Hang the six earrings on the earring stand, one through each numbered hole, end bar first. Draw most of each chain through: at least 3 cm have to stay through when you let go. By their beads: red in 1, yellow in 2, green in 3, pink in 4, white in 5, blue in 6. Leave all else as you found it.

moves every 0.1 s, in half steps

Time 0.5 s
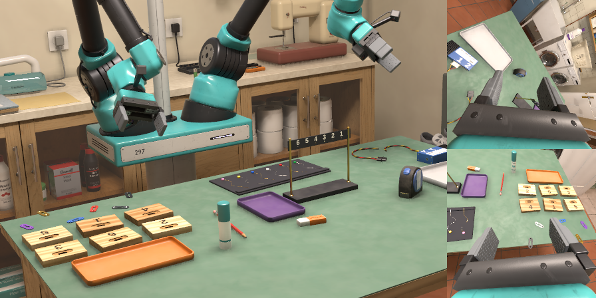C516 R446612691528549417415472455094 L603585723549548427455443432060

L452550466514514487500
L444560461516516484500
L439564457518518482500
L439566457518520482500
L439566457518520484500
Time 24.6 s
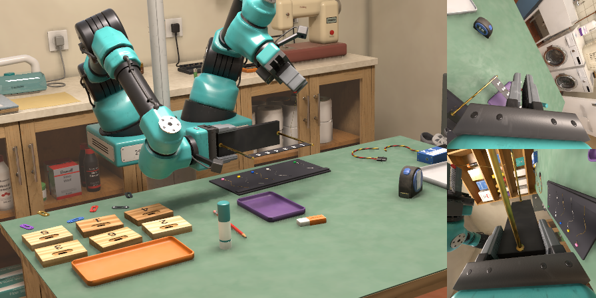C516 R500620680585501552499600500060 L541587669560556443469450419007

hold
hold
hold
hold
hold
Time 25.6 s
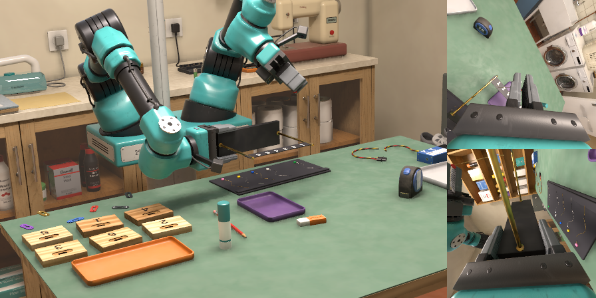C516 R500620680585501552499600500060 L541587669560556443469450419007

hold
hold
hold
hold
hold
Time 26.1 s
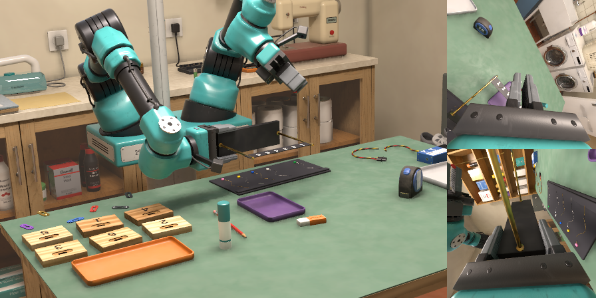C516 R500620680585501552499600500060 L541587669560556443469450419007

hold
hold
hold
hold
hold
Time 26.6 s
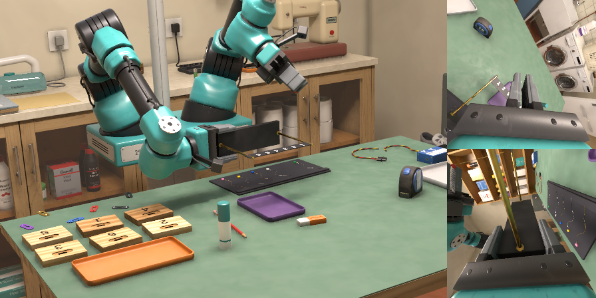C516 R500620680585501552499600500060 L541587669560556443469450419007

hold
hold
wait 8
L502500496
L507500493
L507504493
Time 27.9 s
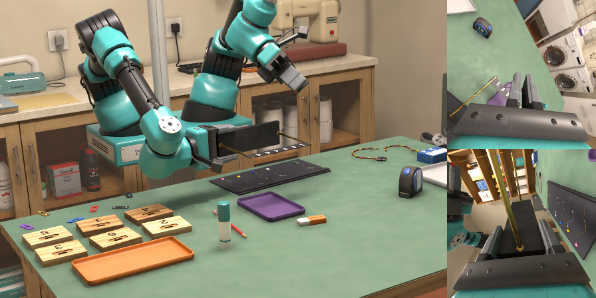C516 R500620680585501552499600500060 L541587668560556443469450419007

L502506496
L500506500
L500506502
L500506502
L498506502
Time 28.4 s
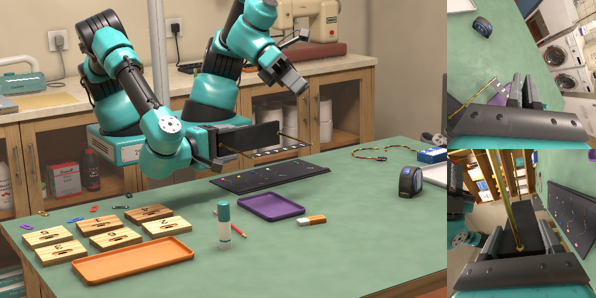C516 R500620680585501552499600500060 L542589668560556443469450419007

hold
hold
hold
hold
hold
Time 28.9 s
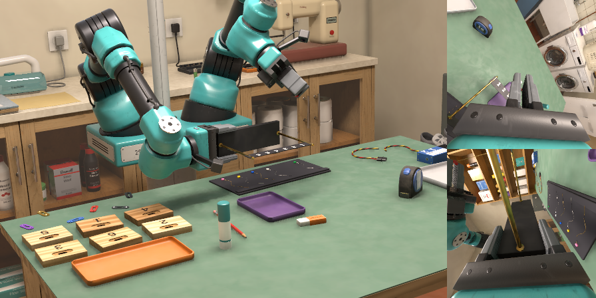C516 R500620680585501552499600500060 L541590668560556443469450419007

hold
L500506500
L500514500
L502518500
L502518500
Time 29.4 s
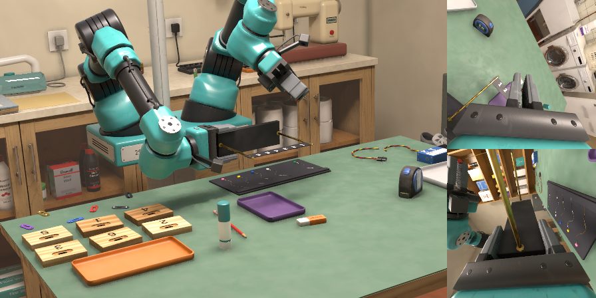C516 R500620680585501552499600500060 L542592668560556443469450419007

L500522500
L500530500
L500536500
L500536500
L500532500
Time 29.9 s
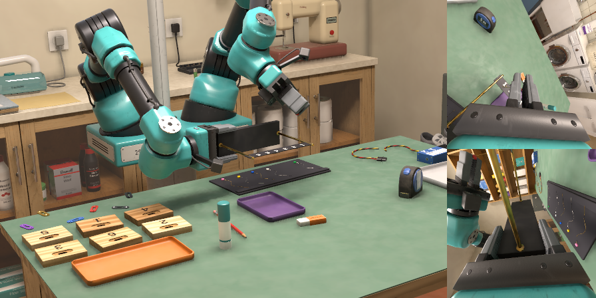C516 R500620680585501552499600500060 L541601668560556442469450419007

L500526500
hold
L500504500
hold
hold
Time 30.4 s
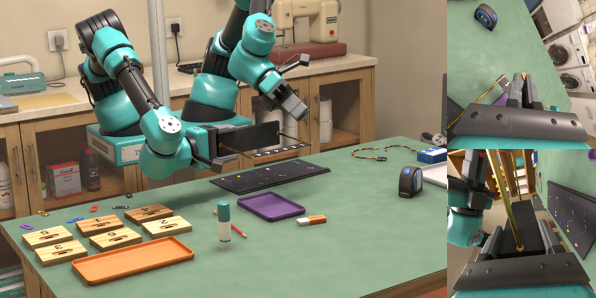C516 R500620680585501552499600500060 L541604668560556443469450419007

hold
hold
hold
hold
hold
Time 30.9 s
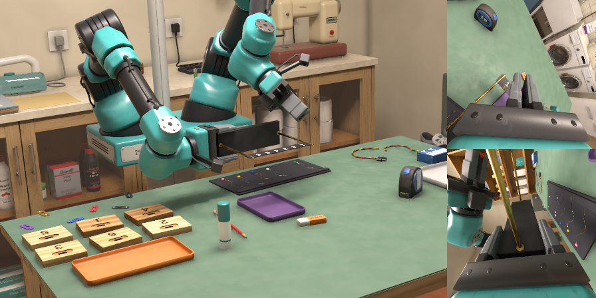C516 R500620680585501552499600500060 L541604668560556443469450419007

hold
hold
hold
hold
hold
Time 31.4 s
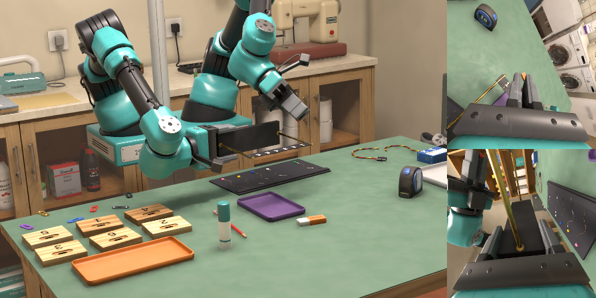C516 R500620680585501552499600500060 L541604668560556443469450419007

hold
hold
hold
hold
hold
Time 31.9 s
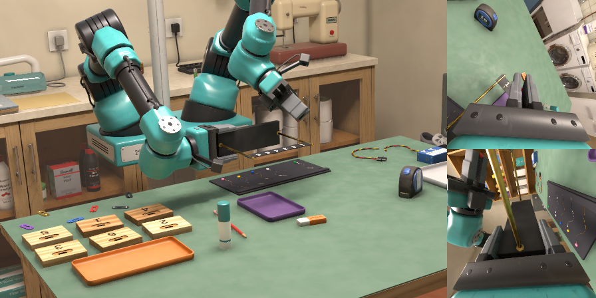C516 R500620680585501552499600500060 L541604668560556443469450419007

hold
L500492500
L498484502
L498476502
L498472500
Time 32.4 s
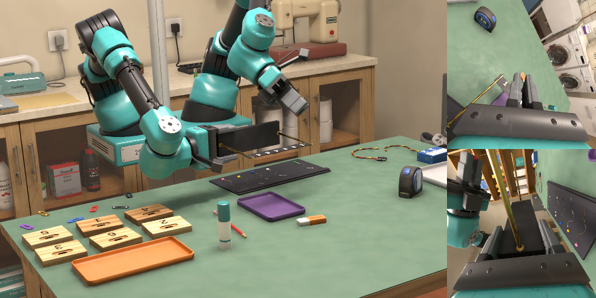C516 R500620680585501552499600500060 L541600668560556443469450419007

L498466500
L498466500
L498470500
L498476500
L500482500
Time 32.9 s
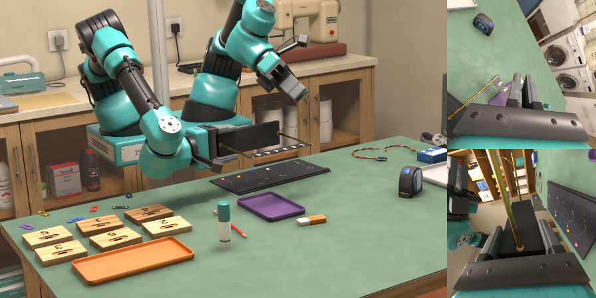C516 R500620680585501552499600500060 L541592668560556443469450419007

L500486500
L500488500
L500490500
L500492500
L500494500
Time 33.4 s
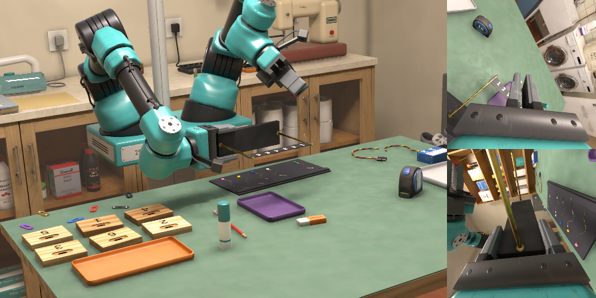C516 R500620680585501552499600500060 L541589668560556443469450419007

L500496500
L500498500
hold
L500498502
hold
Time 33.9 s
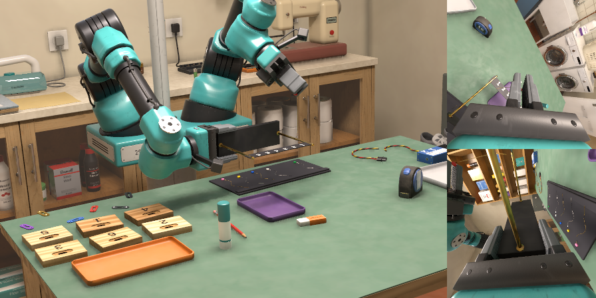C516 R500620680585501552499600500060 L541588668560556442469450419007

hold
hold
hold
hold
hold
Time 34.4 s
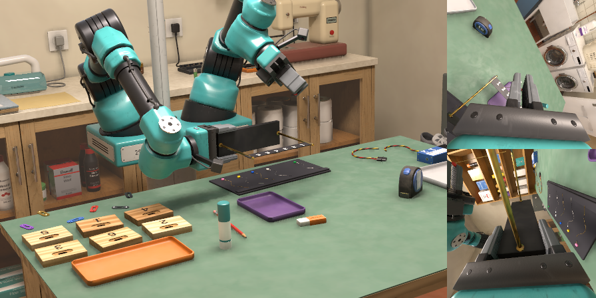C516 R500620680585501552499600500060 L541589668560556443469450419007

hold
hold
hold
hold
hold
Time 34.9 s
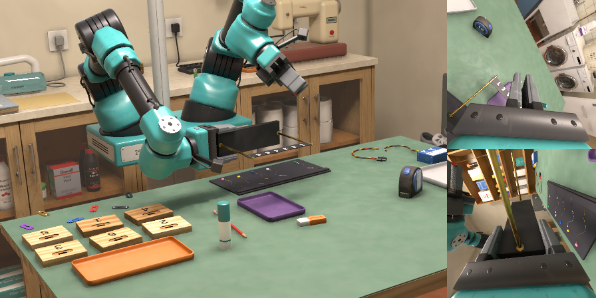C516 R500620680585501552499600500060 L541589668560556443469450419007

hold
hold
hold
hold
hold
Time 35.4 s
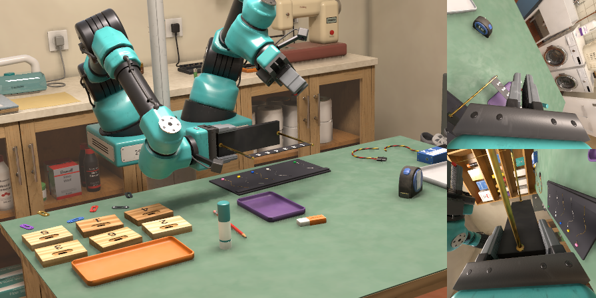C516 R500620680585501552499600500060 L541589668560556443469450419007

hold
hold
hold
hold
hold
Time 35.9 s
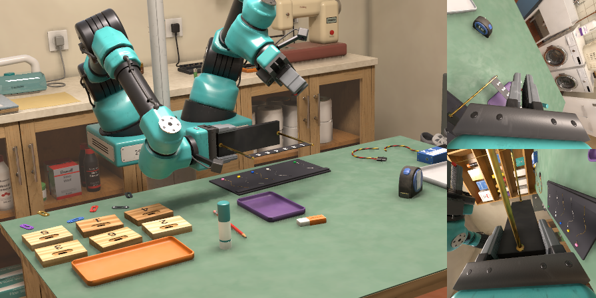C516 R500620680585501552499600500060 L541589668560556443469450419007

hold
hold
hold
hold
hold
hold
